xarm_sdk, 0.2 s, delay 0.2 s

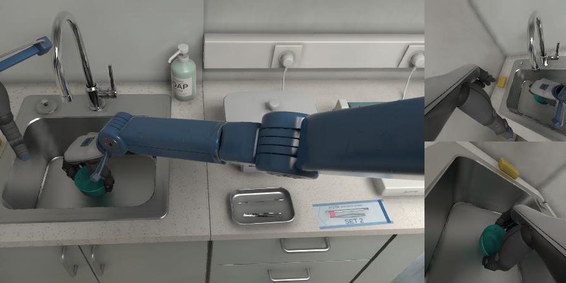R 878 -155 790, 0 1 -100, 94 34 0, 88, tips 22 11 177, 30 120 178, 5 122 178, -17 116 173, -39 118 155. L 834 -4 1173, 0 0 -100, -100 0 0, 136, tips 21 15 175, 30 -148 177, 6 -149 178, -18 -150 173, -40 -147 146. Camera 225 90 1714, 41 -50 -76, -74 -67 4
right.set_servo_cartesian([878.2, -154.8, 789.9, 180.0, -0.6, 109.8])
right.set_gripper_position(550)
right.move_thumb(21.5, 11.4, 176.7)
right.move_index(30.0, 120.3, 177.7)
right.move_middle(5.4, 121.5, 178.0)
right.move_ring(-17.4, 115.7, 172.5)
right.move_little(-39.0, 118.1, 155.2)
left.set_servo_cartesian([833.6, -3.5, 1173.4, 179.9, 0.1, -89.9])
left.set_gripper_position(850)
left.move_thumb(21.3, 15.4, 175.3)
left.move_index(29.9, -148.5, 177.0)
left.move_middle(5.7, -149.0, 177.9)
left.move_ring(-17.8, -150.0, 172.6)
left.move_little(-39.9, -147.0, 145.9)

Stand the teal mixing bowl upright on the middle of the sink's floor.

right.set_servo_cartesian([878.8, -156.0, 788.3, 179.7, -0.4, 109.7])
right.set_gripper_position(457)
right.move_thumb(22.3, 28.0, 175.9)
right.move_index(29.7, 110.1, 177.2)
right.move_middle(5.5, 115.3, 177.1)
right.move_ring(-17.5, 116.4, 172.5)
left.set_servo_cartesian([833.5, -4.2, 1173.4, 180.0, 0.1, -89.9])
